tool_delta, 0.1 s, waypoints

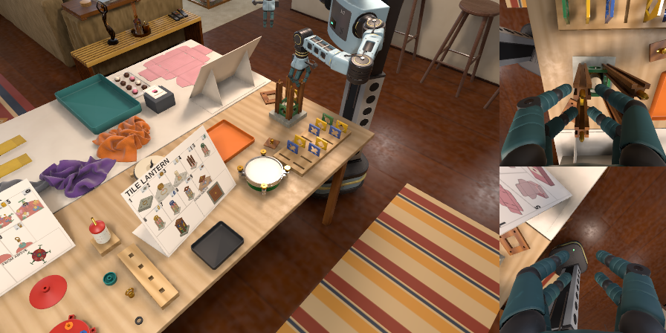R 96 883 1951, 0 100 0, 5 0 100, 36, tips 19 -26 131, 19 26 131, -19 26 131, -19 -25 131. L 226 950 1472, -1 100 0, -71 0 -70, 31, tips 19 24 131, 19 -23 131, -19 -15 128, -19 15 129. Base. Camera 1157, -1 72 69, 100 1 0

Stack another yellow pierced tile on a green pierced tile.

R500500500500500500501t500500499i500499499m500499500r500500500 L529527454500500501499t500500500i500500500m500493502r500508502 B500499500
